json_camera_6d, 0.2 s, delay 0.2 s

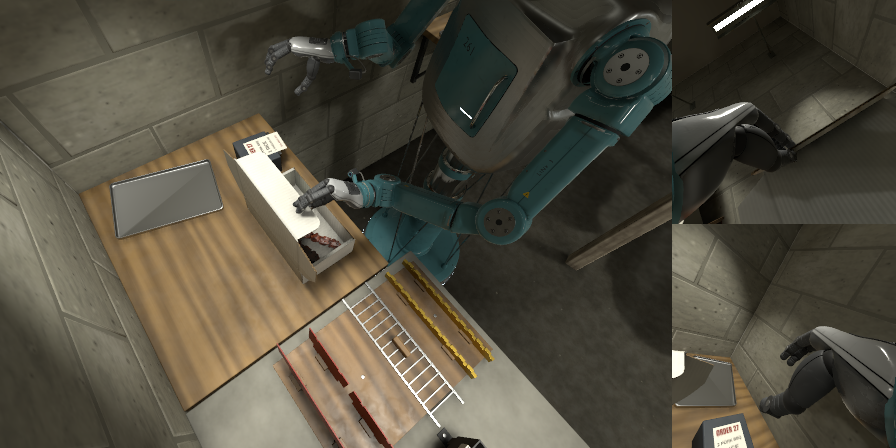R -124 -347 823, -61 50 61, -79 -46 -41, 66, tips 15 6 124, 21 87 125, 4 87 125. L -77 -39 775, -89 45 6, 20 28 94, 2, tips 16 -40 124, 22 -56 127, 4 -59 126. Base. Camera 899, 6 -48 -87
{"right": {"position": [-0.124, -0.347, 0.823], "rotation": [-0.073, 0.734, -0.675, -0.785, -0.459, -0.415], "gripper": 0.066, "thumb": [0.015, 0.006, 0.124], "index": [0.021, 0.087, 0.125], "middle": [0.004, 0.087, 0.125]}, "left": {"position": [-0.077, -0.039, 0.775], "rotation": [-0.404, -0.847, 0.344, 0.202, 0.285, 0.937], "gripper": 0.002, "thumb": [0.016, -0.040, 0.124], "index": [0.022, -0.056, 0.127], "middle": [0.004, -0.059, 0.126]}, "base": [0.000, 0.000, 0.000]}

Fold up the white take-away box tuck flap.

{"right": {"position": [-0.125, -0.346, 0.824], "rotation": [-0.073, 0.735, -0.674, -0.786, -0.459, -0.414], "gripper": 0.066, "thumb": [0.015, 0.006, 0.124], "index": [0.021, 0.087, 0.125], "middle": [0.004, 0.087, 0.125]}, "left": {"position": [-0.082, -0.029, 0.789], "rotation": [-0.395, -0.845, 0.361, 0.173, 0.317, 0.933], "gripper": 0.000, "thumb": [0.018, -0.058, 0.117], "index": [0.020, -0.038, 0.120], "middle": [0.004, -0.049, 0.122]}, "base": [0.000, 0.000, 0.000]}
